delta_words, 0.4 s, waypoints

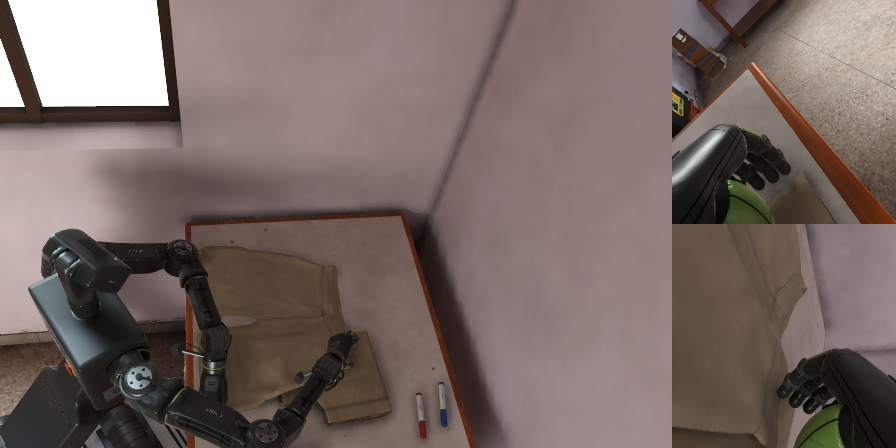R 247 1622 824, 59 79 15, -17 -6 98, 52, tips 15 13 124, 21 81 125, 4 80 125, -12 81 121, -28 82 109. L -153 1647 653, 0 100 -1, -2 1 100, 53, tips 15 -13 124, 21 -81 125, 4 -81 125, -13 -81 122, -27 -83 109. Base. Camera 1673, 10 77 63, 99 -13 0

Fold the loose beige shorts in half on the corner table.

R left 1 down 1 away 2 open 1t500500500i500500500m500500500r500499501l500500500 L down 1t500501500i500500500r500500500l500500500 B500500500
